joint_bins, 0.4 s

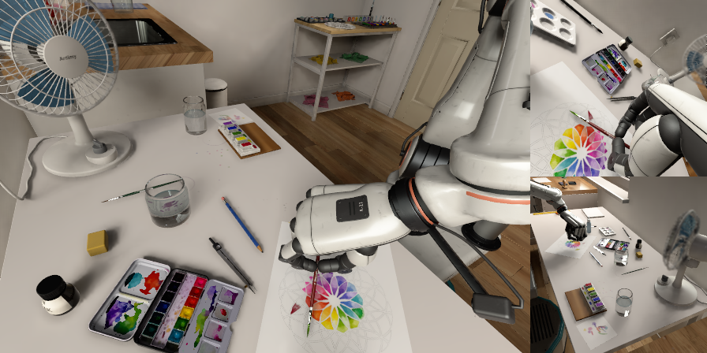R joints -31 -9 125 -65 77 60, 466 83 39, -13 -17 -98, 81 -59 0, 0, tips 24 56 155, 27 77 156, 9 64 89, -15 61 80, -31 57 75. Torso joints 241. Base. Camera 686 247 436, -41 -66 -63, -87 48 7

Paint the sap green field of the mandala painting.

130 120 136 128 126 127 0 128 128 128 128 128 128 128 128 128 128 128 128 128 128 128 128 128 128 128
